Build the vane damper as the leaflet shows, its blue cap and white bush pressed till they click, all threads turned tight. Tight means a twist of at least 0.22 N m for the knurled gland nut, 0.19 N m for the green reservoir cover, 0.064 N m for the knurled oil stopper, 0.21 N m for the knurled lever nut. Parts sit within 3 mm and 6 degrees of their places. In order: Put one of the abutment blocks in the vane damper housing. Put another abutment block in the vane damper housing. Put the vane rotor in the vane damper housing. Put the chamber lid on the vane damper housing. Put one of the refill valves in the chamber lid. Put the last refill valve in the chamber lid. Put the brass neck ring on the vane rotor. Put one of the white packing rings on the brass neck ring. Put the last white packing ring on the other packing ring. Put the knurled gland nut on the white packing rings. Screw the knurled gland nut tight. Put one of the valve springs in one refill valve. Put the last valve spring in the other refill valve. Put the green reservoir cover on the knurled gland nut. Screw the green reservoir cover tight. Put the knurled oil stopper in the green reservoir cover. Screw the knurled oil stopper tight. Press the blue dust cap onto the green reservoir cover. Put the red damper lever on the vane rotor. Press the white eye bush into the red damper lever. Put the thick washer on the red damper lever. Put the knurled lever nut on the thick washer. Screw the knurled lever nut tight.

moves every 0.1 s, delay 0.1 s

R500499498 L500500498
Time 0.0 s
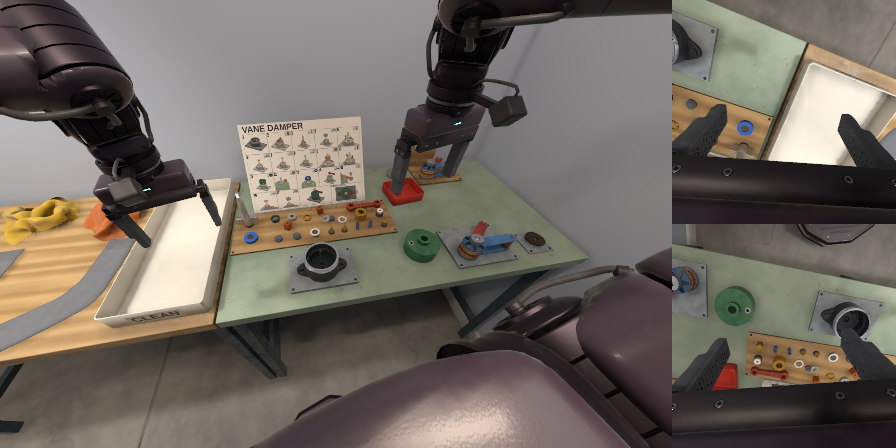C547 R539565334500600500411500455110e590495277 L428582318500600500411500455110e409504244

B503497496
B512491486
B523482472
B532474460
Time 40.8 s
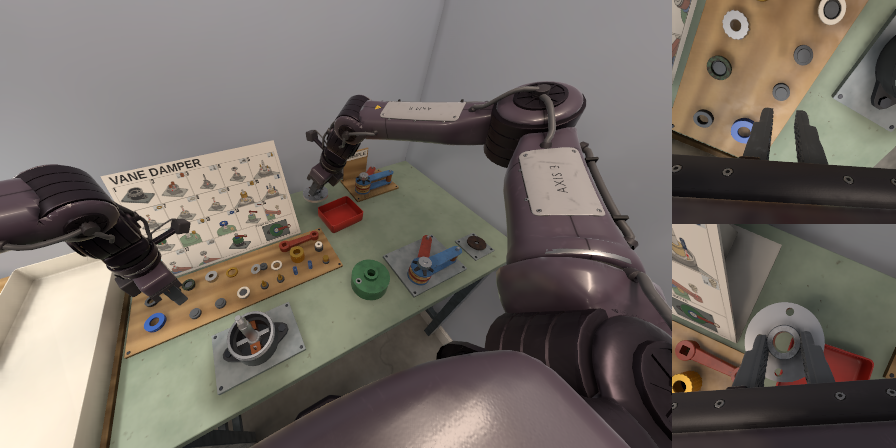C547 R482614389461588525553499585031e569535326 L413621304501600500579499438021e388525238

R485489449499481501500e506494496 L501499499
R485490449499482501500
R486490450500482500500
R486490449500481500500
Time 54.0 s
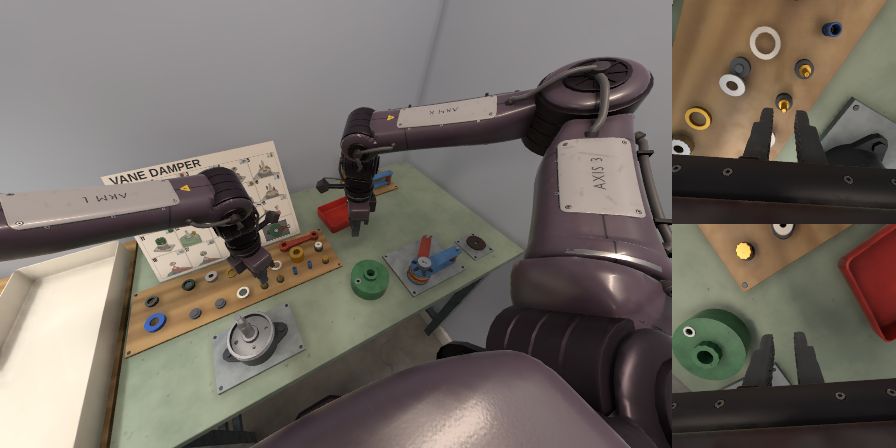C547 R512622355500600500497500600019e575529322 L450634323500600500578500438021e411533267

L500513498
L500510498
L499505499
hold
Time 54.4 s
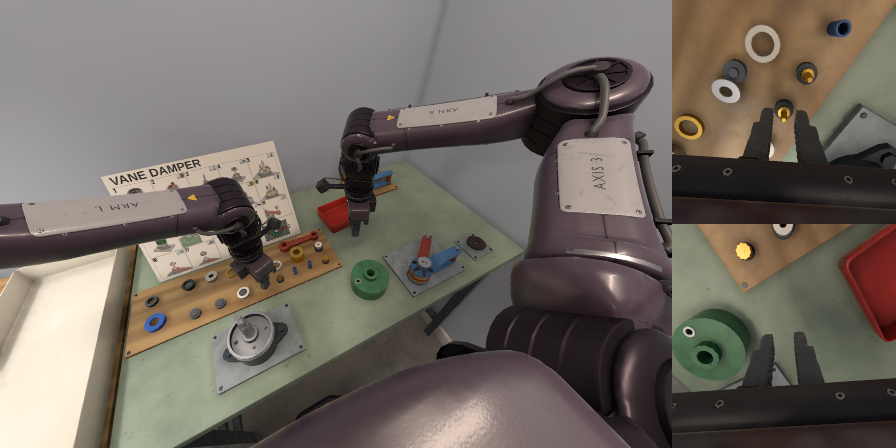C547 R512622355500600500497500600019e575529322 L450639323500600500578500438021e411536268

L500499498
L500499498500500499479
hold
hold
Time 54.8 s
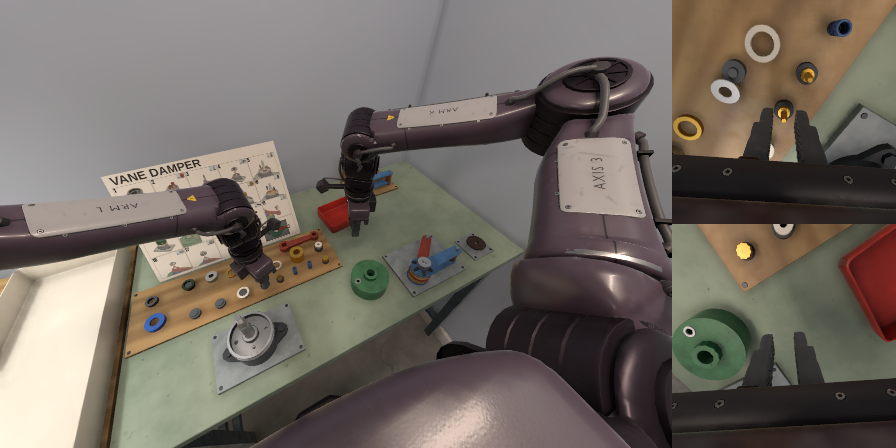C547 R512622355500600500497500600019e575529322 L450639323500600500578500438021e411537269

hold
hold
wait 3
L500498499
L500490499
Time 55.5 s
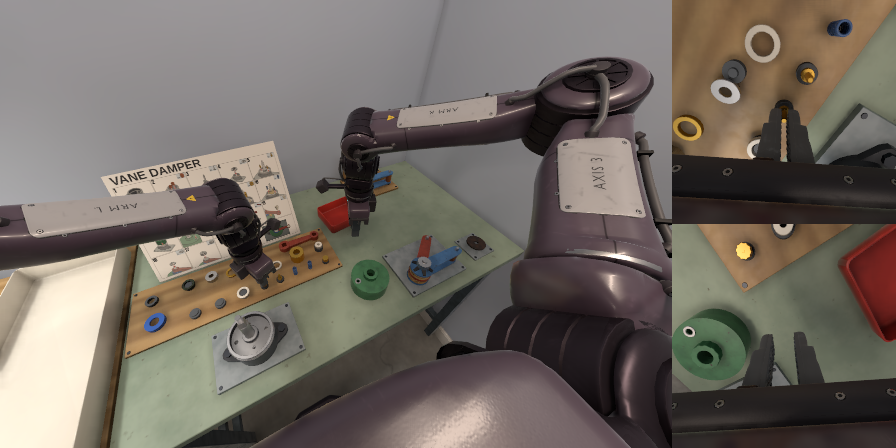C547 R513622355500600500497500600019e575529322 L450639323500600500578500438005e411537268

L500480497
L502467491e499480492
L504457485
L507453478
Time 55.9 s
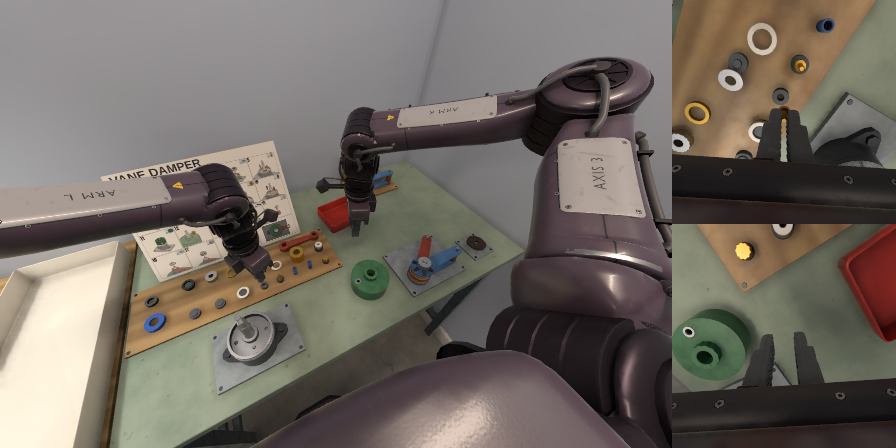C547 R513622355500600500497500600019e575529322 L451628321500600500578500438005e410531266

L508455471
L509456469e498470480
L510458468e501468478
L512464465e500474478
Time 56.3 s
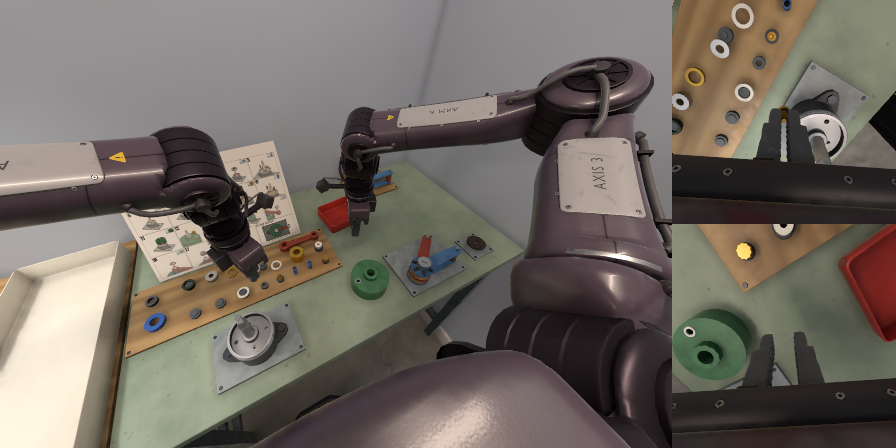C547 R513622355500600500497500600019e575529322 L455608310500600501578500438005e407519257

L512472464e500476478
L510487466e499485484
L509503470
L506515480
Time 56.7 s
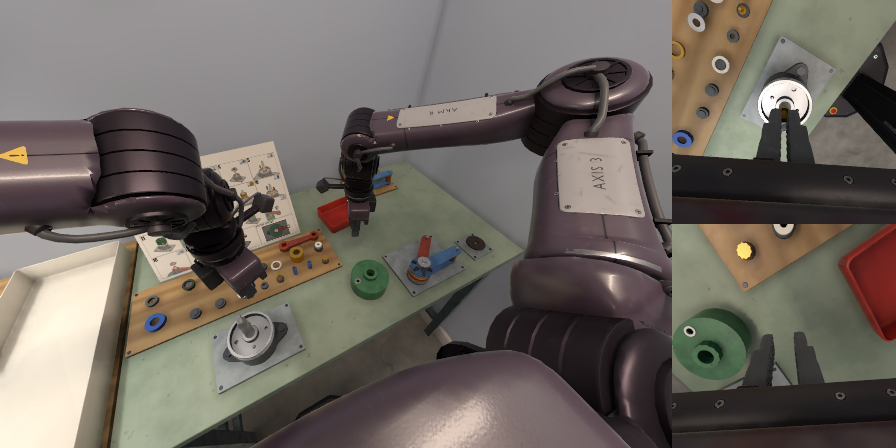C547 R512622356500600500497500600019e575529323 L460600295500600501578500438005e406509248

L502520491
L501523496
L500524498
L500523499
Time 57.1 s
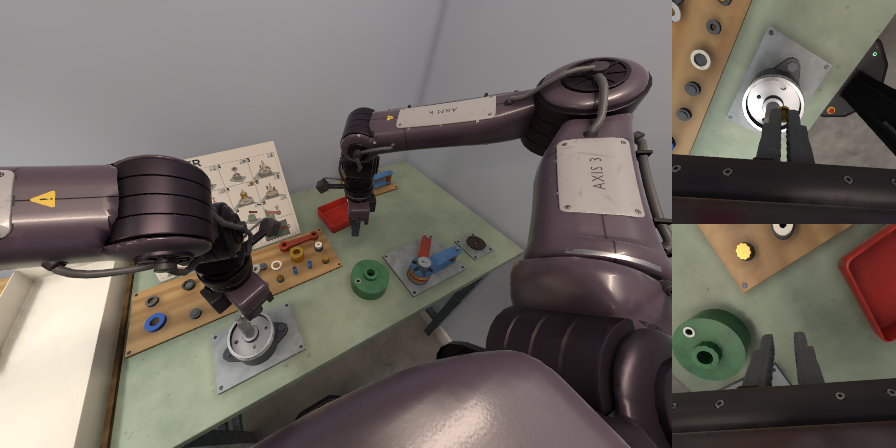C547 R512622356500600500497500600019e575529322 L462609292500600500578500438005e405512249

L500523499
L499523498e498516511
L499522498
L499520499
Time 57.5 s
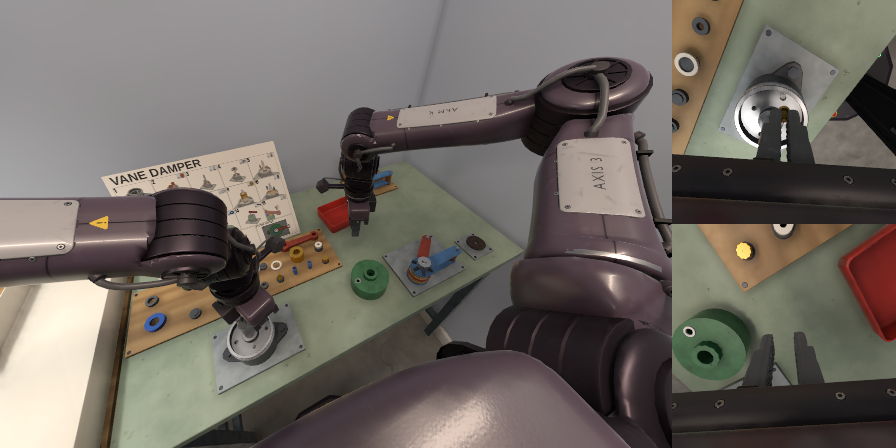C547 R512622356500600500497500600019e575529322 L462619291500600500578500438005e404518254

L500516499
L500508499
hold
hold
